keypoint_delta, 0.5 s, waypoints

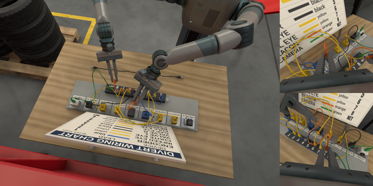R -125 772 421, 12 77 -62, -98 0 -20, 13. L -4 753 279, -42 77 -48, -76 0 65, 13. Base. Camera 1773, 2 92 40, 100 -2 0

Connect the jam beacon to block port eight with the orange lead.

R501549494486486481511486487 L485552491499484478480484495 B500500500
